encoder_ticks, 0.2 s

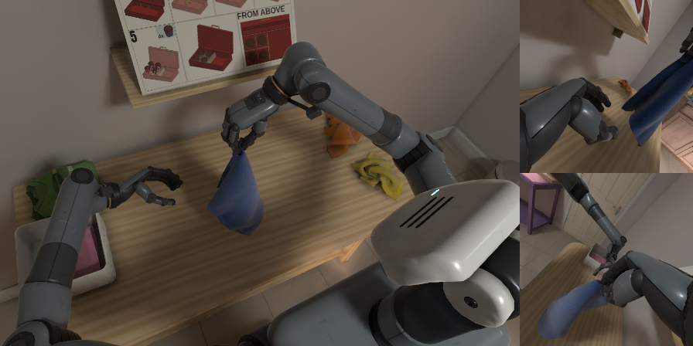R joints 53 46 -27 117 91 -83 -12, 503 -23 1157, 0 8 -100, 14 99 8, 0, tips 19 45 121, 25 59 124, 6 56 123, -13 53 121. L joints 41 57 -44 79 139 -61 -12, 565 137 973, -50 -74 -44, -83 56 -1, 41, tips 17 -18 123, 26 -76 125, 6 -76 125, -15 -76 121. Torso joints 708. Base. Camera 66 227 1757, 48 -34 -81, -46 -88 10
2651,2568,1739,3379,3083,1104,1917,0,19,45,121,25,59,124,6,56,123,-13,53,121,2514,2692,1544,2943,3626,1357,1911,41,17,-18,123,26,-76,125,6,-76,125,-15,-76,121,708,0,0,2048

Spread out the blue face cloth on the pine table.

2651,2568,1739,3378,3084,1103,1916,0,21,71,106,23,38,115,6,48,119,-13,53,121,2537,2652,1539,2909,3611,1339,1907,37,17,-21,123,26,-73,124,6,-75,125,-15,-75,121,708,0,0,2048
